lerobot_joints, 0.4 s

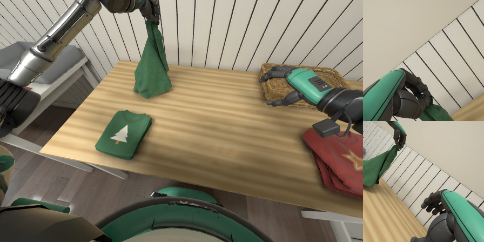R joints 70 98 -77 137 16 -11 68, 467 -215 225, 53 29 -79, 68 41 61, 61, tips 15 9 124, 21 85 125, 4 85 125, -13 86 121, -27 87 110. L joints 75 49 -51 100 36 -58 42, 672 199 344, 55 -7 -83, -83 9 -56, 0, tips 18 -46 121, 23 -58 126, 4 -56 124, -12 -52 122, -27 -55 109. Torso joints 255. Base. Head 9 49. Camera 124 12 497, 56 10 -82, 15 -99 -2
{"right_j1.pos": 70.0, "right_j2.pos": 97.6, "right_j3.pos": -76.8, "right_j4.pos": 137.0, "right_j5.pos": 16.0, "right_j6.pos": -10.9, "right_j7.pos": 67.9, "right_grip.pos": 64, "right_thumb_x.pos": 14.8, "right_thumb_y.pos": 8.8, "right_thumb_z.pos": 124.3, "right_index_x.pos": 21.1, "right_index_y.pos": 84.9, "right_index_z.pos": 125.1, "right_middle_x.pos": 4.0, "right_middle_y.pos": 84.8, "right_middle_z.pos": 124.7, "right_ring_x.pos": -13.0, "right_ring_y.pos": 85.6, "right_ring_z.pos": 121.2, "right_little_x.pos": -27.2, "right_little_y.pos": 87.4, "right_little_z.pos": 109.6, "left_j1.pos": 75.3, "left_j2.pos": 48.7, "left_j3.pos": -50.5, "left_j4.pos": 100.3, "left_j5.pos": 36.0, "left_j6.pos": -57.5, "left_j7.pos": 41.9, "left_grip.pos": 0, "left_thumb_x.pos": 18.2, "left_thumb_y.pos": -46.4, "left_thumb_z.pos": 121.5, "left_index_x.pos": 23.5, "left_index_y.pos": -58.5, "left_index_z.pos": 125.5, "left_middle_x.pos": 4.5, "left_middle_y.pos": -56.0, "left_middle_z.pos": 124.0, "left_ring_x.pos": -12.3, "left_ring_y.pos": -52.3, "left_ring_z.pos": 122.0, "left_little_x.pos": -27.0, "left_little_y.pos": -54.5, "left_little_z.pos": 109.4, "t1.pos": 255.4, "forward.pos": 0.0, "left.pos": 0.0, "turn_left.pos": 0.0, "pan.pos": 8.7, "tilt.pos": 48.8}

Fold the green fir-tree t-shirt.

{"right_j1.pos": 83.7, "right_j2.pos": 100.6, "right_j3.pos": -92.9, "right_j4.pos": 139.2, "right_j5.pos": -5.8, "right_j6.pos": -10.2, "right_j7.pos": 86.7, "right_grip.pos": 64, "right_thumb_x.pos": 14.9, "right_thumb_y.pos": 9.3, "right_thumb_z.pos": 124.3, "right_index_x.pos": 21.1, "right_index_y.pos": 85.1, "right_index_z.pos": 125.1, "right_middle_x.pos": 4.0, "right_middle_y.pos": 85.0, "right_middle_z.pos": 124.8, "right_ring_x.pos": -13.0, "right_ring_y.pos": 85.7, "right_ring_z.pos": 121.2, "right_little_x.pos": -27.1, "right_little_y.pos": 87.4, "right_little_z.pos": 109.6, "left_j1.pos": 79.3, "left_j2.pos": 44.9, "left_j3.pos": -48.5, "left_j4.pos": 103.1, "left_j5.pos": 34.6, "left_j6.pos": -60.5, "left_j7.pos": 42.6, "left_grip.pos": 0, "left_thumb_x.pos": 19.9, "left_thumb_y.pos": -70.9, "left_thumb_z.pos": 107.6, "left_index_x.pos": 20.1, "left_index_y.pos": -39.3, "left_index_z.pos": 117.3, "left_middle_x.pos": 4.9, "left_middle_y.pos": -49.1, "left_middle_z.pos": 120.8, "left_ring_x.pos": -12.3, "left_ring_y.pos": -52.2, "left_ring_z.pos": 122.0, "left_little_x.pos": -27.1, "left_little_y.pos": -55.2, "left_little_z.pos": 109.4, "t1.pos": 255.6, "forward.pos": 0.2, "left.pos": 0.0, "turn_left.pos": 0.0, "pan.pos": 8.8, "tilt.pos": 48.8}
